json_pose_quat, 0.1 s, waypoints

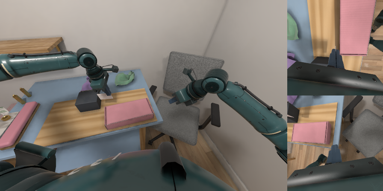R 457 -52 153, 28 46 -84, 69 -70 -16, 0. L 456 283 145, 15 -9 -98, -96 -24 -12, 0. Base. Camera 109 17 513, 70 15 -70, 20 -98 0
{"right": {"position": [0.457, -0.052, 0.153], "rotation": [0.173, -0.896, -0.344, -0.220], "gripper": 0.000}, "left": {"position": [0.456, 0.283, 0.145], "rotation": [0.008, -0.781, 0.618, -0.086], "gripper": 0.000}, "base": [0.000, 0.000, 0.000]}

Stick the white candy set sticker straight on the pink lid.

{"right": {"position": [0.457, 0.001, 0.143], "rotation": [0.191, -0.845, -0.443, -0.229]}, "left": {"position": [0.442, 0.249, 0.138], "rotation": [-0.003, -0.651, 0.738, -0.177]}}
